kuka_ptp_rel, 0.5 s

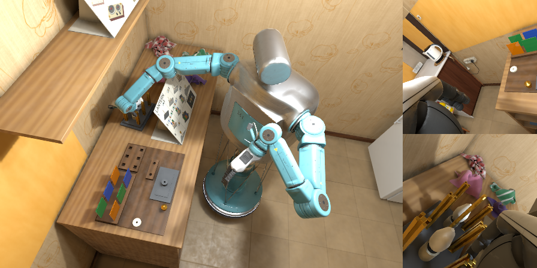R joints 85 48 -109 54 84 -100 154, 440 -523 127, -2 -1 -100, -83 -55 2, 3, tips 16 33 124, 16 57 125, 7 45 63. L joints 84 44 -51 140 69 -115 80, 376 171 387, 0 0 -100, -100 0 0, 96, tips 15 12 123, 21 -106 124, 4 -106 125. Torso joints 377. Base. Camera 807 391 1271, -41 -41 -82, -77 63 7

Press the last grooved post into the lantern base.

R: PTP_REL {A1 0.44, A2 0.66, A3 0.16, A4 1.13, A5 -0.12, A6 -0.18, A7 0.44}
R: GRIP(5.2)
R: SET_thumb({thumb_x -3.2, thumb_y -28.4, thumb_z 11.3})
R: SET_index({index_x -5.6, index_y 27.1, index_z 12.5})
L: PTP_REL {A1 -0.02, A2 -0.11, A3 -0.12, A4 -0.07, A5 -0.13, A6 0.00, A7 0.01}
